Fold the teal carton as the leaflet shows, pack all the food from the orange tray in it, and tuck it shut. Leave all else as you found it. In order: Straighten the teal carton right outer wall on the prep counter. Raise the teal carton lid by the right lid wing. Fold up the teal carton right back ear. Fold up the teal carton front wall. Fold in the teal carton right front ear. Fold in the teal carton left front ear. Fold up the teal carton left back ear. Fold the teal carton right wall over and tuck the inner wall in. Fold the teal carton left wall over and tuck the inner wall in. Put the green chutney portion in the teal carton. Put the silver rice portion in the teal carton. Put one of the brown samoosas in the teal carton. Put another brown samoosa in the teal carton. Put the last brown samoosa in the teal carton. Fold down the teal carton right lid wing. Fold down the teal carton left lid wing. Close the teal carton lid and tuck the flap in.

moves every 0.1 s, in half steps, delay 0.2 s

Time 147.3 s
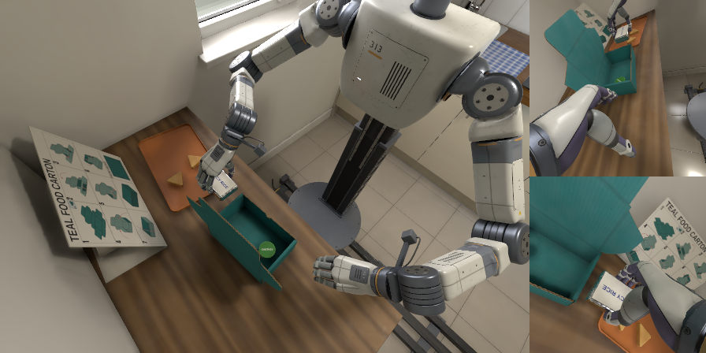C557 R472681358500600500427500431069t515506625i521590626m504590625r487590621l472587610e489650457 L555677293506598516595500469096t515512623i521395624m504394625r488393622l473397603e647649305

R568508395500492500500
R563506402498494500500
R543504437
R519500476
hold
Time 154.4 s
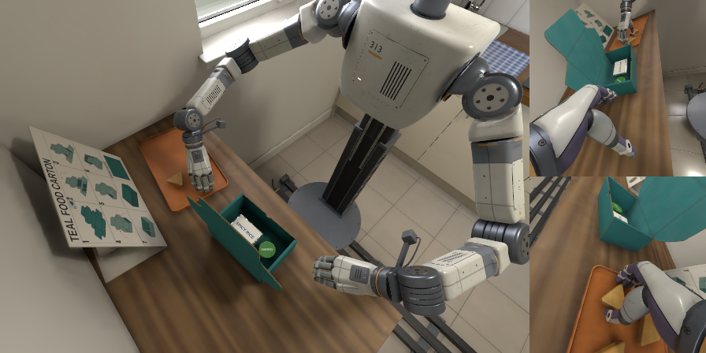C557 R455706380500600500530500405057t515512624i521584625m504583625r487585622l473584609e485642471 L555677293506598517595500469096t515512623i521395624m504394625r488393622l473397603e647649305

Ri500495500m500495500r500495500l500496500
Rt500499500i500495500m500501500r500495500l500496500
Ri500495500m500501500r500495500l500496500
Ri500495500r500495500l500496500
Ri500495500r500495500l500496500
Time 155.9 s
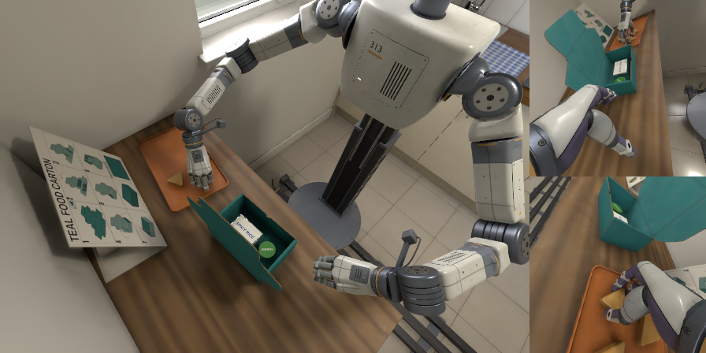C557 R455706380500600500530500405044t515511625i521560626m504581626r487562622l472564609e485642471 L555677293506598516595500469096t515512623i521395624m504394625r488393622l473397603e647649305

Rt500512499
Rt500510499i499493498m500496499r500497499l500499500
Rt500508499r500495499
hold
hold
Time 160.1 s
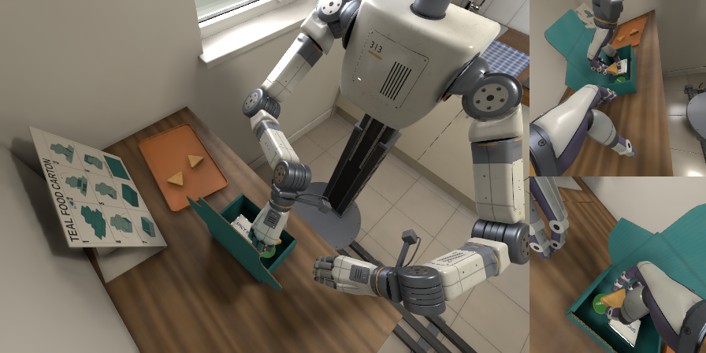C557 R510683313500600500449500414039t515515624i521559626m504578625r487563622l472564609e502652414 L555677293506598517595500469096t515512623i521395624m504394625r488393622l473397603e647649305

R499572506
R498560502
R500548500
R500534500
R500518500
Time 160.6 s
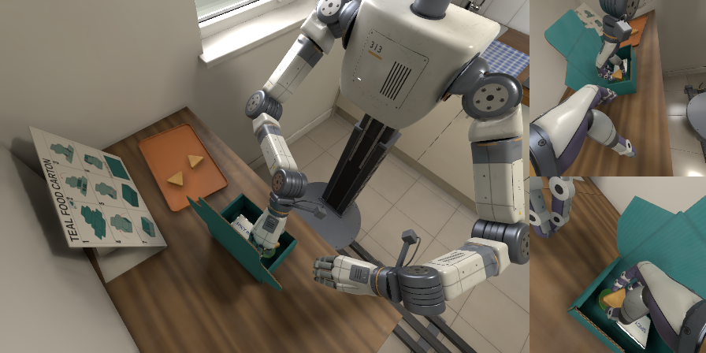C557 R510695314500600500449500414039t515515624i521559626m504578625r488563622l472564609e504656416 L555677293506598516595500469096t515512623i521395624m504394625r488393622l473397603e647649305

R500508500
hold
hold
hold
hold
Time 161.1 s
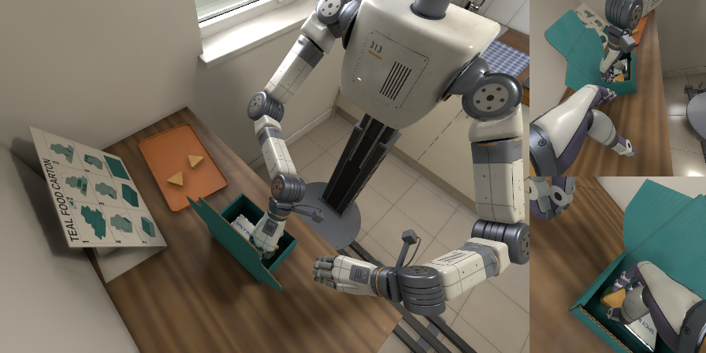C557 R510699314500600500449500414039t515515624i521559626m504578625r488563622l472564609e506657417 L555677293506598516595500469096t515512623i521395624m504394625r488393622l473397603e647649305

hold
R500498500
Rt501510499i500495499r500497499
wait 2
Rt500508499r501498499
Rt500503500i500498499m500499500r500499500
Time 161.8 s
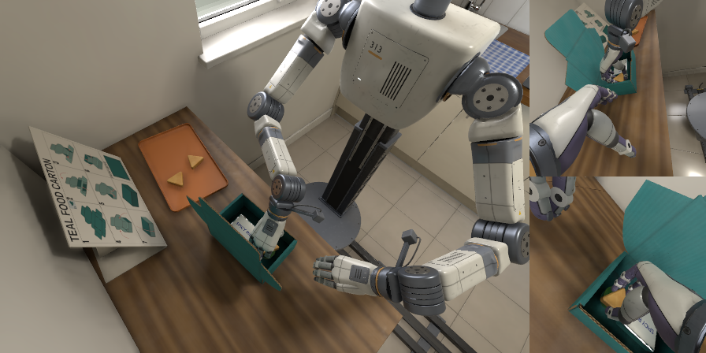C557 R510699314500600500449500414039t515515625i521559626m504578625r487563622l472564609e506657417 L555677293506598516595500469096t515512623i521395624m504394625r488393622l473397603e647649305

R498498500t500499500i500501500m500501500r500501500l500501500
Rt500497500i500503500m500503500r500503500l500503500
Rt500496500i500505500m500505500r500505500l500505500
Rt500488500i500523499m500513500r499524500l500520500
Rt500491500i499525499m500512500r500523500l500522500
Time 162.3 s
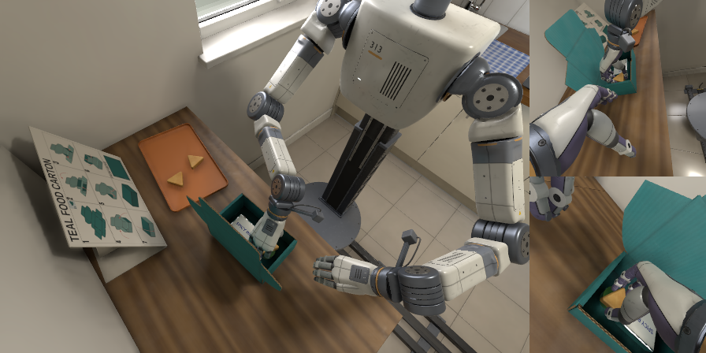C557 R510699314500600500449500414043t516513625i521562626m504580625r487565622l472566609e505657417 L555677293506598516595500469096t515512623i521395624m504394625r488393622l473397603e647649305

Rt500497500i500520499m500505500r501516499
Ri500508500m500497500
Ri500502500l501501500
R500498500
R500478500i500499500
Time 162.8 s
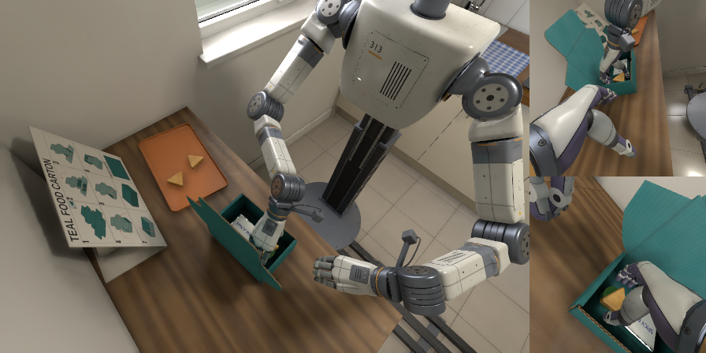C557 R510699314500600500449500414068t515506625i521588626m504589626r488588621l472589609e505657417 L555677293506598516595500469096t515512623i521395624m504394625r488393622l473397603e647649305

R500450502e485482494
R492424517e472476503
R479414541500504500500e462478523
R454432570502510500500e455488550
R430462591502516500500
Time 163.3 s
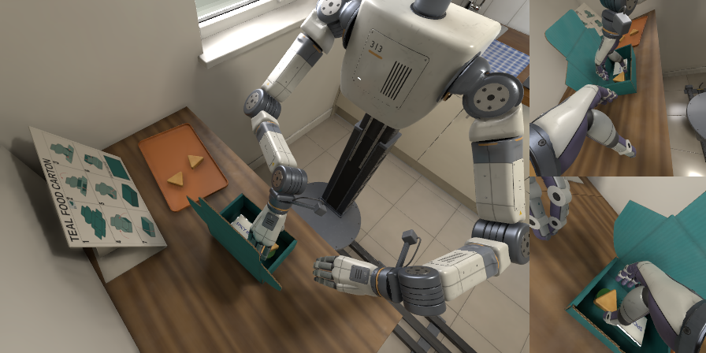C557 R509689316500600500449500414067t515506625i521587626m504588626r488588621l473589609e503654417 L555677293506598517595500469096t515512623i521395624m504394625r488393622l473397603e647649305

R413486601502518500500
R409496603500520500500
R409498603500520500500
R409500603500520500500e470484602
R407498600502520500500e471478596
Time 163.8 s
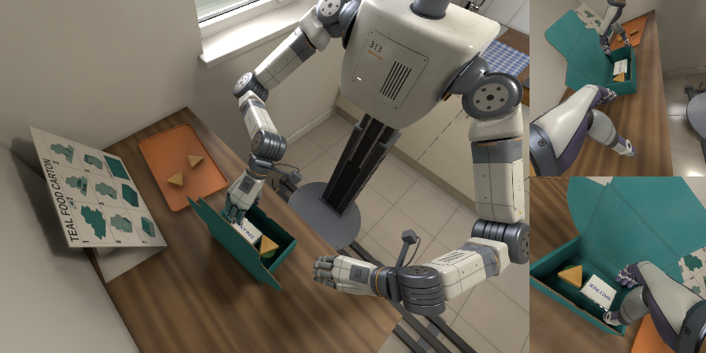C557 R491681338500600500437500422067t515506625i521587626m504587626r488588621l473589609e493653435 L555677293506598517595500469096t515512623i521395624m504394625r488393622l473397603e647649305

R405500596502522500500e478476591
R397502587500528500500e485478578
R388504578500532500500
R381508564500536500500
R375510553500540500500
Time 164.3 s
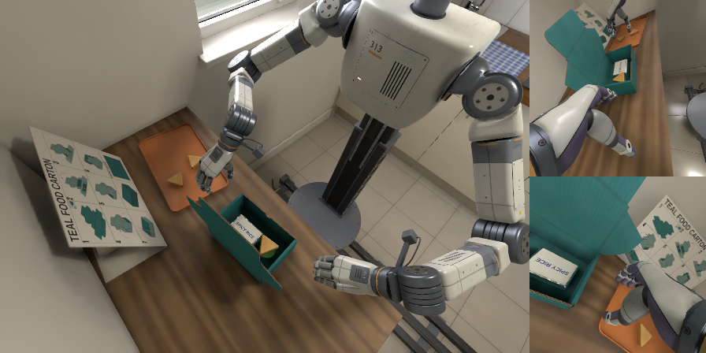C557 R467681362500600500423500436067t515506625i521587626m504587626r488588621l473589609e487648459 L555677293506598517595500469096t515512623i521395624m504394625r488393622l473397603e647649305

R374514545502542500500
R372514543502544502500
R389530535500538502500
R412548526500530502500e498500484
R452546516500516500500e501502488
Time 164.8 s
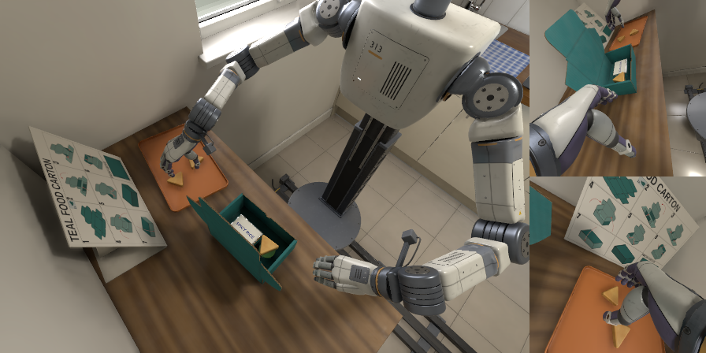C557 R437684375501600500406501466067t515506625i521587626m504587626r488588621l473589609e485645463 L555677293506598516595500469096t515512623i521395624m504394625r488393622l473397603e647649305

R481524506
hold
R502500500500500502500
hold
hold
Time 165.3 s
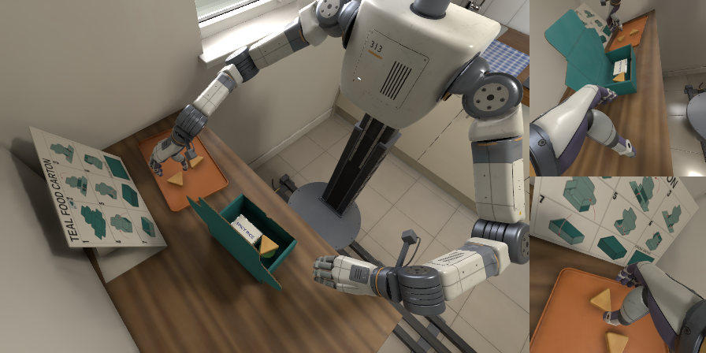C557 R428691378501600500403500476067t515506625i521587626m504587626r488588621l473589609e485645461 L555677293506598516595500469096t515512623i521395624m504394625r488393622l473397603e647649305

hold
hold
R498536496
R495570493
R497584494
R498562496
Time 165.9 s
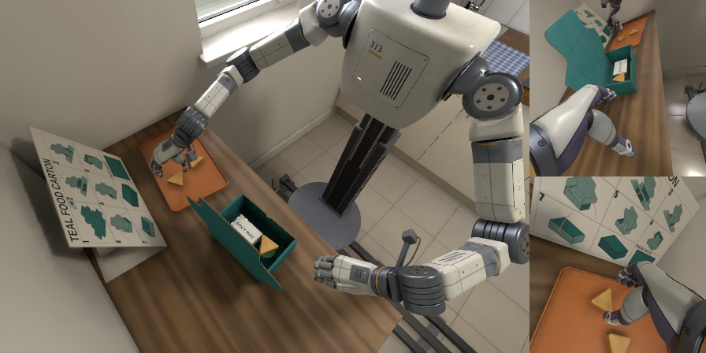C557 R427695378500600500403500476067t515506625i521587626m504587626r488588621l473589609e485646460 L555677293506598516595500469096t515512623i521395624m504394625r488393622l473397603e647649305

R500536500
hold
hold
hold
hold
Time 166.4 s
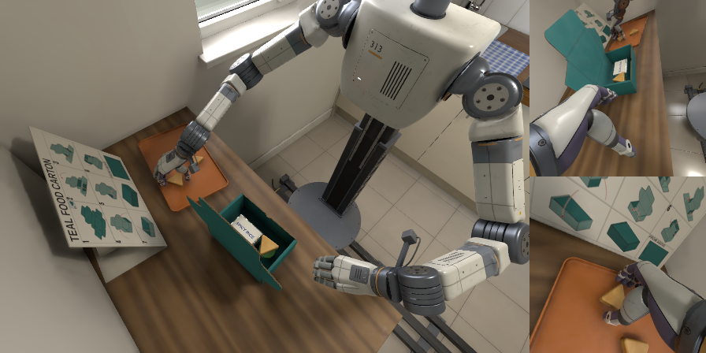C557 R427706377500600500403500476067t515506625i521587626m504587626r488588621l473589609e488650458 L555677293506598516595500469096t515512623i521395624m504394625r488393622l473397603e647649305

Rt500502500i500497500m500496500r500496500l500498500
Rt500503500i500496500m500495500r500495500l500496500
Ri500496500m500495500r500495500l500495500
Rt499503500i500495500m500495500r500495500l499496500
Rt499503500i500495500m500495500r500495500l500495500
